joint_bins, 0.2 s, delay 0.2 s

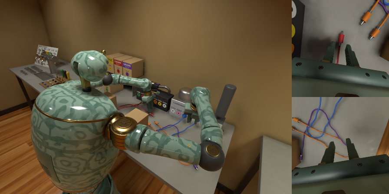R joints 103 77 -73 111 128 -111 49, 494 -392 202, 24 8 -97, 35 -94 0, 30. L joints 101 5 -96 61 124 -83 -11, 603 -35 67, 0 -28 -96, -100 -4 1, 28. Torso joints 221. Base. Camera -187 -542 732, 70 50 -51, 60 -80 4

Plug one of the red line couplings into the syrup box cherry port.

128 128 128 128 128 128 128 70 122 124 128 121 123 132 124 65 128 128 128 128
